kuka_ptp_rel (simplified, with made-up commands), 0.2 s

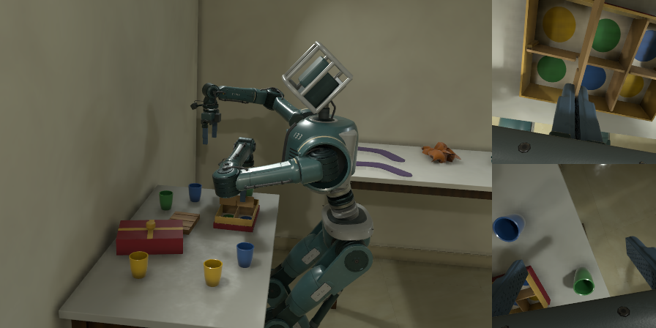R joints 118 64 -107 92 -78 98 -139, 459 -383 240, -1 0 -100, -25 -97 0, 110. L joints 78 9 -85 114 80 -98 96, 301 -39 103, 0 0 -100, -14 -99 0, 2. Torso joints 321. Base. Camera 298 1765 829, 0 -95 -31, -100 -1 5

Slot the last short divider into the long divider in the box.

L: PTP_REL {A1 -0.67, A2 0.07, A3 -0.78, A4 0.15, A5 -0.94, A6 0.52, A7 0.12}
L: GRIP(0.0)
